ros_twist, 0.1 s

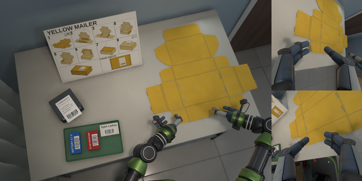R 504 -295 933, 55 32 -77, -3 -91 -41, 40, tips 0 -29 146, 12 28 147, -12 28 147. L 477 -64 941, 64 -31 -70, 15 -85 51, 40, tips 0 29 145, 12 -28 147, -12 -28 147. Base. Camera 196 123 2144, 33 -4 -94, -7 -100 1

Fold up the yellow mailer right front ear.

right_twist: {linear: {x: -0.001, y: 0.009, z: 0.004}, angular: {x: 0.00, y: 0.00, z: 0.00}}
right_gripper: {position: 0.040}
right_thumb: {thumb_x: 0.000, thumb_y: 0.000, thumb_z: 0.000}
right_index: {index_x: 0.000, index_y: 0.000, index_z: 0.000}
right_middle: {middle_x: 0.000, middle_y: 0.000, middle_z: 0.000}
left_twist: {linear: {x: -0.003, y: 0.010, z: 0.002}, angular: {x: 0.00, y: 0.00, z: 0.00}}
left_gripper: {position: 0.040}
left_thumb: {thumb_x: 0.000, thumb_y: 0.000, thumb_z: 0.000}
left_index: {index_x: 0.000, index_y: 0.000, index_z: 0.000}
left_middle: {middle_x: 0.000, middle_y: 0.000, middle_z: 0.000}
cmd_vel: {linear: {x: 0.008, y: -0.025}, angular: {z: 0.01}}
